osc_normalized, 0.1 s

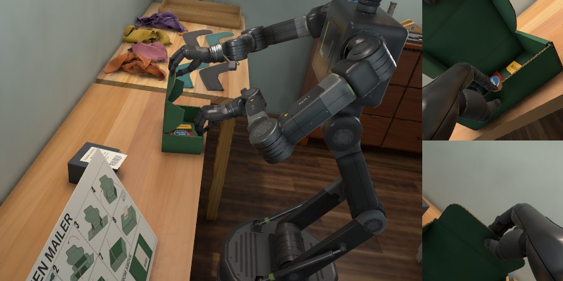R 542 -3 1045, 60 7 -80, 77 24 60, 0, tips 17 42 123, 23 55 125, 5 53 125, -14 51 122, -28 53 110. L 425 8 848, 32 0 -95, -95 -2 -32, 0, tips 16 -40 123, 23 -53 125, 6 -51 125, -13 -50 121, -27 -51 109. Base. Camera 413 1236 1580, -2 -85 -53, -99 -6 13

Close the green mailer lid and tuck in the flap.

[-0.022, -0.003, -0.021, 0.009, -0.106, 0.000, 1.00, 0.000, 0.000, 0.000, 0.000, 0.000, 0.000, 0.000, 0.000, 0.000, 0.000, 0.000, 0.000, 0.000, 0.000, 0.000, 0.000, 0.000, 0.000, 0.000, 0.000, 0.000, 1.00, 0.000, 0.000, 0.000, 0.000, -0.010, 0.006, -0.002, -0.006, 0.005, 0.000, 0.000, 0.000, 0.000, 0.000, 0.000, 0.000, 0.000, 0.000]
